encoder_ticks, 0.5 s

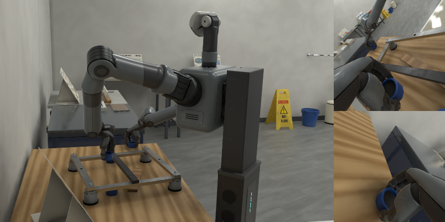R joints 37 51 -59 72 43 -34 39, 675 -327 21, 0 0 -100, 100 5 0, 43, tips 15 18 123, 26 77 125, 6 78 124, -15 73 121. L joints 105 78 -147 118 -1 16 69, 444 183 147, 0 0 -100, -28 96 0, 45, tips 17 -15 124, 26 -76 125, 6 -77 125, -15 -69 121. Torso joints 734. Base. Camera -601 1421 712, 50 -84 -22, -86 -52 3
2473,2631,1380,2868,2532,1660,2495,43,15,18,123,26,77,125,6,78,124,-15,73,121,3242,2938,372,3386,2036,2228,2828,45,17,-15,124,26,-76,125,6,-77,125,-15,-69,121,734,0,0,2048

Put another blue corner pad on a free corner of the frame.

2473,2647,1386,2892,2536,1648,2497,29,19,30,121,25,68,124,6,73,124,-15,70,121,3243,2939,372,3387,2036,2227,2828,30,19,-27,123,25,-68,124,6,-71,124,-15,-69,121,734,0,0,2048
